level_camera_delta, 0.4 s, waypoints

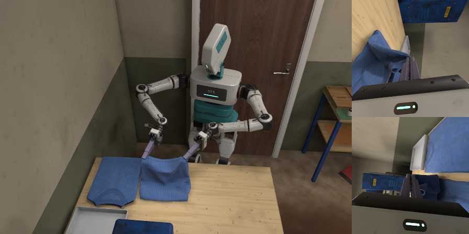R -211 1194 1101, -39 25 -89, 2 97 26, 4. L 25 1182 1084, -67 21 -71, -2 -96 -26, 3. Base. Camera 1387, -2 63 78, 100 3 0

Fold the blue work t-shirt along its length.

R502523518496500500498 L501523521496500500497 B500500500
